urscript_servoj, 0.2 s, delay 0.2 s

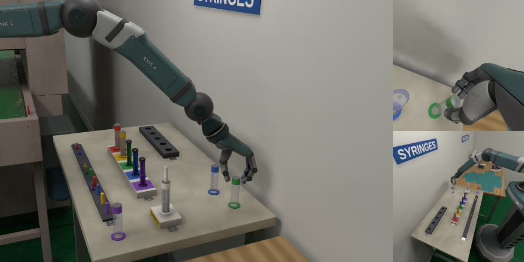R joints 40 75 59 10 0, 633 -458 90, 0 1 -100, 77 -64 -1, 30, tips 15 24 125, 24 70 125, 6 69 126. Torso joints 799. Base. Camera -145 -1120 597, 64 69 -34, 74 -67 3
servoj([0.6947, 1.3017, 1.0271, 0.1726, 0.0042])
rq_move(176)
set_thumb([0.015, 0.024, 0.125])
set_index([0.024, 0.070, 0.125])
set_middle([0.006, 0.069, 0.126])
set_torso([0.799])
set_base([0.000, 0.000, 0.0000])

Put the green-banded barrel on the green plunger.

servoj([0.6946, 1.3088, 1.0268, 0.1632, 0.0042])
rq_move(215)
set_thumb([0.015, 0.032, 0.125])
set_index([0.024, 0.063, 0.125])
set_middle([0.006, 0.059, 0.126])
set_base([0.000, 0.000, 0.0005])
